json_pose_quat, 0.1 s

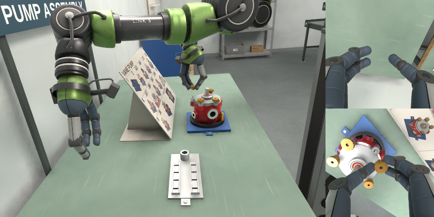R 409 80 1004, 1 0 -100, 88 -47 1, 14, tips 0 -16 144, 12 14 146, -12 15 146. L 560 587 1053, 0 0 -100, -27 96 0, 30, tips 0 24 145, 12 -23 147, -12 -23 146. Base. Camera 280 959 1319, 26 -87 -41, -97 -24 -9
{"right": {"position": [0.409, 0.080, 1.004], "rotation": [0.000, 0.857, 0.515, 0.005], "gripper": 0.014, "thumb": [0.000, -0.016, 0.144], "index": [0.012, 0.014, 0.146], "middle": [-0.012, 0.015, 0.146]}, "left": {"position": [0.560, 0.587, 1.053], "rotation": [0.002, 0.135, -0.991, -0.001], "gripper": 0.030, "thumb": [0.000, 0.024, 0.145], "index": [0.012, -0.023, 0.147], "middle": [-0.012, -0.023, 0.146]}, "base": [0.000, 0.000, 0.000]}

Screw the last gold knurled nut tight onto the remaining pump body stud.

{"right": {"position": [0.406, 0.098, 1.009], "rotation": [-0.001, 0.842, 0.539, 0.002], "gripper": 0.000, "thumb": [0.000, -0.005, 0.140], "index": [0.012, 0.005, 0.143], "middle": [-0.012, 0.007, 0.143]}, "left": {"position": [0.560, 0.586, 1.053]}}
